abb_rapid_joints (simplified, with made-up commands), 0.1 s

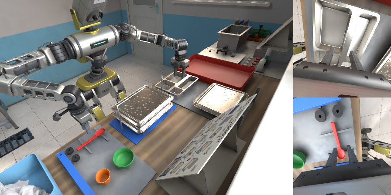R joints 104 72 -120 119 -94 73 -46, 362 -314 886, 0 0 -100, -100 -4 0, 30. L joints 44 59 -40 101 70 -102 -59, 432 347 899, 0 0 -100, 100 2 0, 48. Torso joints 409. Base. Camera 950 -453 1448, -58 54 -61, 72 69 -7
T_ROB_R: MoveAbsJ [104.2,72.0,-120.2,118.9,-94.3,73.4,-45.6], v10, fine, tool0;
T_ROB_R: g_MoveTo 29.9;
T_ROB_L: MoveAbsJ [44.2,59.0,-39.9,100.6,69.8,-101.7,-59.2], v10, fine, tool0;
T_ROB_L: g_MoveTo 48.3;
Set_torso [408.8];
Set_base [0.0,0.0,0.0];

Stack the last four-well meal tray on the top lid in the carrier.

T_ROB_R: MoveAbsJ [104.4,72.4,-120.1,119.5,-94.5,73.6,-45.4], v150, fine, tool0;
T_ROB_L: MoveAbsJ [44.0,59.4,-39.7,101.2,70.1,-101.7,-59.0], v150, fine, tool0;
Set_base [17.1,0.0,0.0];
